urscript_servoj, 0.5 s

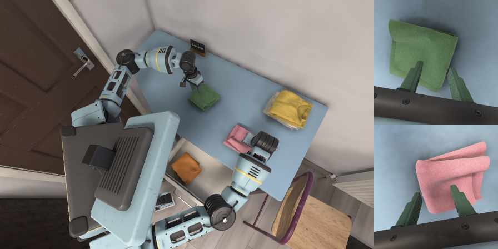R joints 112 7 -58 50 70 -95 5, 680 -65 876, 6 23 -97, -54 82 16, 54. L joints 125 59 -89 94 97 -83 58, 563 338 882, 10 -18 -98, -40 89 -20, 47. Torso joints 324. Base. Camera 385 -210 1746, 5 39 -92, 93 -36 -10
servoj([1.9522, 0.1249, -1.0086, 0.8772, 1.2182, -1.6517, 0.0870]) # right
rq_move(131) # right
servoj([2.1846, 1.0356, -1.5451, 1.6337, 1.6904, -1.4538, 1.0204]) # left
rq_move(147) # left
set_torso([0.324])
set_base([0.000, 0.000, 0.0000])

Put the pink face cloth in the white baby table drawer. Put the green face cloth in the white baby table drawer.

servoj([1.9373, 0.1290, -1.0099, 0.8523, 1.2102, -1.6305, 0.0562]) # right
servoj([2.1530, 1.0512, -1.5498, 1.6394, 1.6746, -1.4243, 1.0064]) # left
set_base([0.000, 0.000, 0.0002])
